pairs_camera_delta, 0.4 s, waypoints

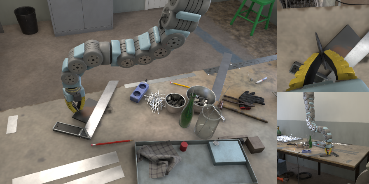R -288 80 1111, -6 71 70, 83 -35 43, 7. Base. Camera 880, 6 -71 -70

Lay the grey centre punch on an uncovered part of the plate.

position x=+17 y=+2 z=+0 rotation rx=-1.2 ry=+12.1 rz=+11.5 grip=-1 | base forward=+0 left=+0 turn_left=+0.0
